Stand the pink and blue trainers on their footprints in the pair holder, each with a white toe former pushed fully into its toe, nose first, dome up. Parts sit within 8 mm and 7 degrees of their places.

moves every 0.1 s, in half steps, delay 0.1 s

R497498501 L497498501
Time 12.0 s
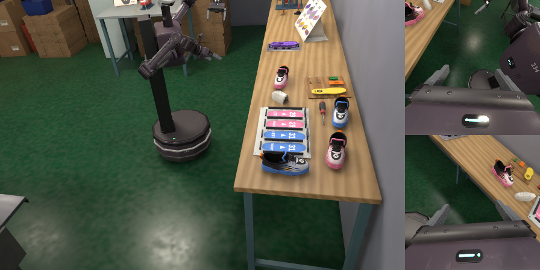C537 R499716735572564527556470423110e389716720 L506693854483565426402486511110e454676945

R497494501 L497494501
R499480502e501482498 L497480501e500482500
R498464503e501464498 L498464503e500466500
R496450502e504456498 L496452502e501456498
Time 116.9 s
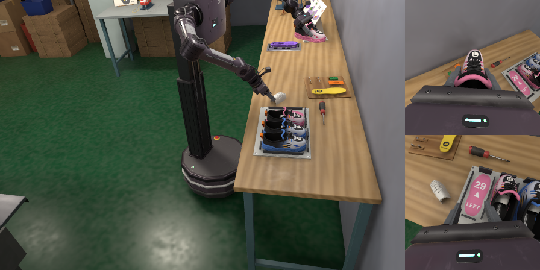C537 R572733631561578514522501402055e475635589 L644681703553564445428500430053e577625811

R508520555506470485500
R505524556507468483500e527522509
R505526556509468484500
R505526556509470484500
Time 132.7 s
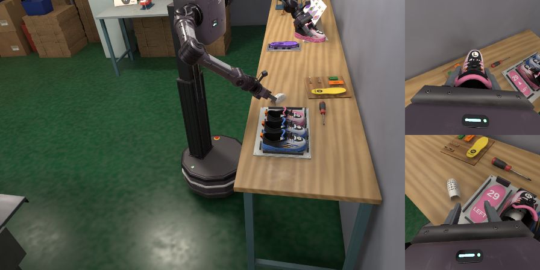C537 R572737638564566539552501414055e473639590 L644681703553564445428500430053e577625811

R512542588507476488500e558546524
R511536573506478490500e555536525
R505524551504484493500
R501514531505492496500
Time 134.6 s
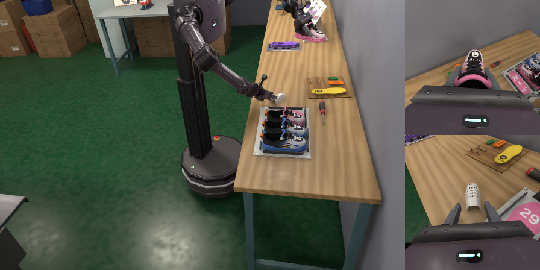C537 R576749659560557556568500426055e488653597 L644681703553564445428500430053e577625811

R516534516
R513530514
R507518508
R502508504
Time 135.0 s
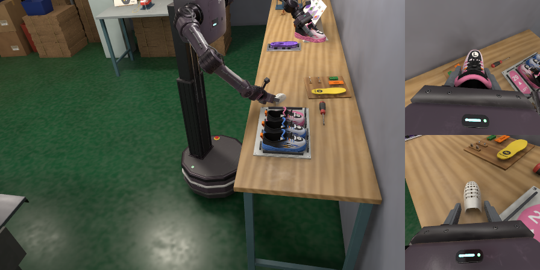C537 R580756662560557556568500427055e493659602 L644681703553564445428500430053e577625811

hold
hold
R497498501500500500496
hold
hold
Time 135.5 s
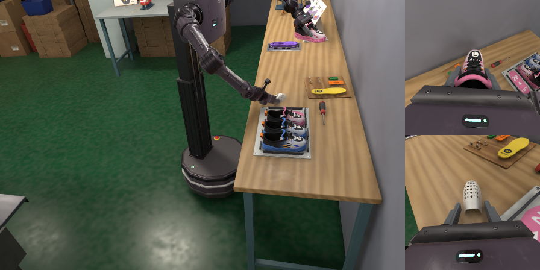C537 R581758663560557556568500426055e494660603 L644681703553564445428500430053e577625811

hold
R496498500500500500496
hold
R497500498500500500496
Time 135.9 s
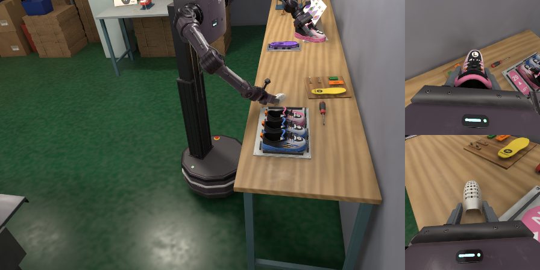C537 R581758663560557556568500426047e494660603 L644681703553564445428500430053e577625811

hold
R497498501500500500496
hold
R498498499500500500496
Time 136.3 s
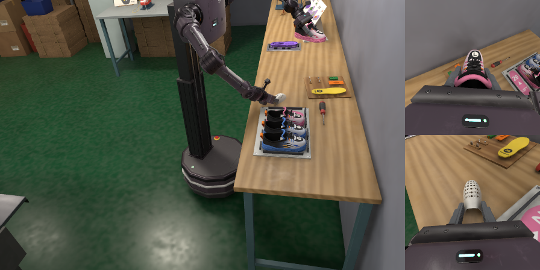C537 R581758663560558556568500426039e494660603 L644681703553564445428500430053e577625811

hold
hold
hold
R497490501
R497480501
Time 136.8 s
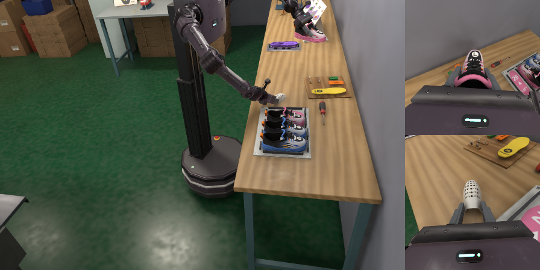C537 R581758663560558556568501426039e494659603 L644681703553564445428500430053e577625811

R497464498
R496448495500502500500 L496498500
R497436482500506500500 L491502492500498500500
R494430467500512500500 L486508480501494498500
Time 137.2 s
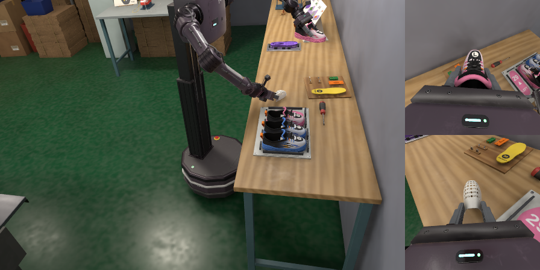C537 R581750663560558555567500426039e492655600 L644681703553564445428500430053e577625811

R492428445501520498500 L477518464501490498500
R491428428501524498500 L470528448500486500500
R489430418500528500500 L462536437500482500500
R490430413500532500500e440456480 L457542430500480500500
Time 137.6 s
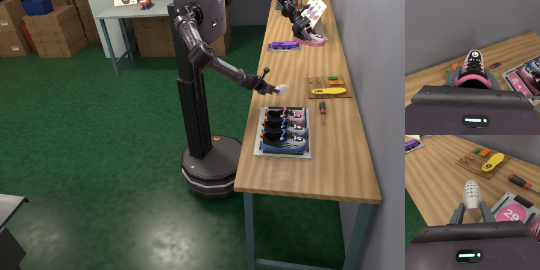C537 R580735651567558546556500417039e481645593 L640686696557564449433500425053e582626804

R490430413500532500500 L455544426500478500500
R490430413500532500500 L457542427500478500500
R488430412500532500500 L456542429500478500500
R488430412500532500500 L456542429500480500500
